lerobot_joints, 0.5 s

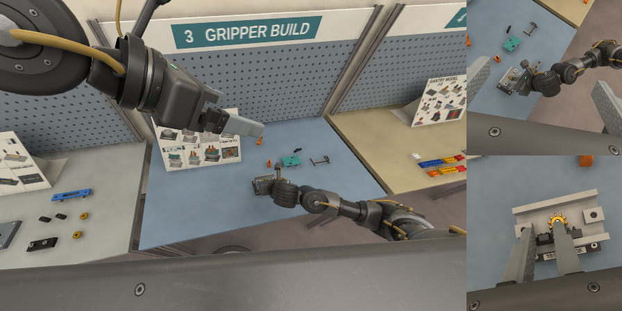R joints 24 40 -68 124 -5 -77 -108, 445 -173 960, 62 8 -78, 13 -99 0, 20. L joints 138 29 -87 144 -42 -5 -13, 335 -17 1449, 32 -74 -59, -88 -47 12, 110. Torso joints 925. Base. Camera 124 -5 1612, 59 -4 -81, -6 -100 0
{"right_j1.pos": 23.8, "right_j2.pos": 39.9, "right_j3.pos": -68.1, "right_j4.pos": 123.6, "right_j5.pos": -4.8, "right_j6.pos": -76.9, "right_j7.pos": -107.8, "right_grip.pos": 18, "left_j1.pos": 137.7, "left_j2.pos": 28.9, "left_j3.pos": -86.6, "left_j4.pos": 143.9, "left_j5.pos": -41.7, "left_j6.pos": -4.8, "left_j7.pos": -13.1, "left_grip.pos": 100, "t1.pos": 925.0, "forward.pos": 0.0, "left.pos": 0.0, "turn_left.pos": 0.0}

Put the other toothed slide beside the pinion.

{"right_j1.pos": 17.3, "right_j2.pos": 35.3, "right_j3.pos": -53.7, "right_j4.pos": 126.5, "right_j5.pos": -14.2, "right_j6.pos": -83.9, "right_j7.pos": -106.7, "right_grip.pos": 18, "left_j1.pos": 137.3, "left_j2.pos": 28.9, "left_j3.pos": -86.8, "left_j4.pos": 143.4, "left_j5.pos": -41.7, "left_j6.pos": -4.7, "left_j7.pos": -13.7, "left_grip.pos": 100, "t1.pos": 924.5, "forward.pos": -0.1, "left.pos": 0.0, "turn_left.pos": 0.0}
